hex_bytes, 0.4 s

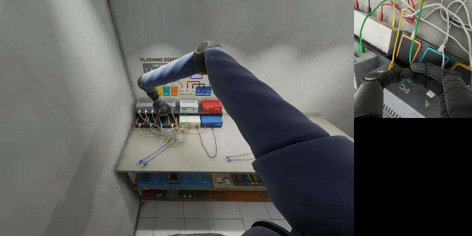R -99 636 814, 28 92 26, -88 36 -30, 0, tips 0 -11 158, 15 6 159, -15 9 161. Base. Camera 761, 0 65 76, 100 0 0

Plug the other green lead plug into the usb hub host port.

7FA7E57E18888237E7FFF8008008008007FE80C8007F27FB800800800
